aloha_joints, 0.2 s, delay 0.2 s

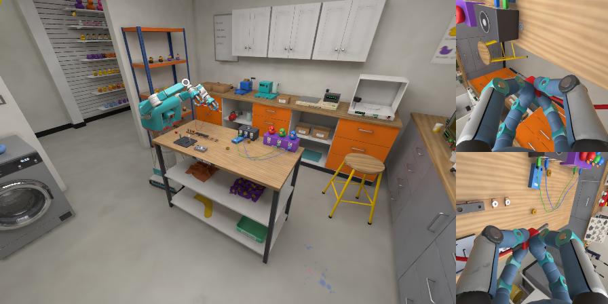R joints 122 44 -76 68 -101 83 -80, 643 -140 310, 72 -4 -70, 45 -74 50, 5, tips 0 -14 121, 5 0 115, 0 5 116, -16 0 122. L joints 117 30 -85 60 -102 71 -76, 682 57 205, 70 1 -71, -50 -71 -50, 2, tips 0 12 122, 6 0 117, 0 -3 116, -17 0 123. Torso joints 323. Base. Camera 1546 -1516 806, -37 77 -52, 90 43 -1
[2.050, 0.528, -1.478, 1.049, -1.782, 1.241, -1.323, 0.02, 0.000, 0.012, 0.122, 0.006, 0.000, 0.117, 0.000, -0.003, 0.116, -0.017, 0.000, 0.123, 2.124, 0.772, -1.318, 1.193, -1.766, 1.443, -1.402, 0.04, 0.000, -0.014, 0.121, 0.005, 0.000, 0.115, 0.000, 0.005, 0.116, -0.016, 0.000, 0.122, 0.323, 0.000, 0.000, 0.000]

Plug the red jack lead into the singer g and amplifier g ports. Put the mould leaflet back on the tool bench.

[2.174, 0.657, -1.416, 1.178, -1.699, 1.383, -1.340, 0.00, -0.001, -0.012, 0.104, -0.021, 0.000, 0.094, 0.000, 0.020, 0.095, 0.024, -0.003, 0.087, 2.221, 0.909, -1.251, 1.351, -1.676, 1.576, -1.399, 0.00, -0.001, 0.011, 0.103, -0.021, 0.000, 0.091, 0.000, -0.022, 0.091, 0.024, 0.003, 0.081, 0.323, 0.000, 0.000, 0.000]
